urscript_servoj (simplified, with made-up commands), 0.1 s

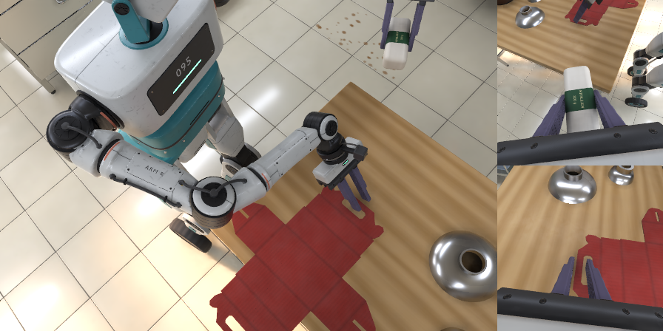R joints 80 -5 -100 72 -132 81 97, 574 57 26, 56 -12 -82, -21 -98 0, 26. L joints 73 84 -74 77 -57 80 -79, 452 463 127, 21 -54 -82, -93 -36 0, 58. Torso joints 373. Base. Camera 633 -328 1063, -32 28 -91, 82 56 -12
right: servoj([1.3955, -0.0821, -1.7415, 1.2615, -2.3097, 1.4134, 1.6974])
right: rq_move(203)
left: servoj([1.2721, 1.4614, -1.2960, 1.3476, -0.9916, 1.4032, -1.3823])
left: rq_move(140)
set_torso([0.373])
set_base([0.000, 0.000, 0.0000])

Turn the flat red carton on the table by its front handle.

right: servoj([1.3798, -0.0854, -1.7550, 1.2541, -2.3289, 1.4004, 1.7092])
left: servoj([1.2732, 1.4631, -1.2949, 1.3492, -0.9913, 1.4045, -1.3813])
left: rq_move(147)
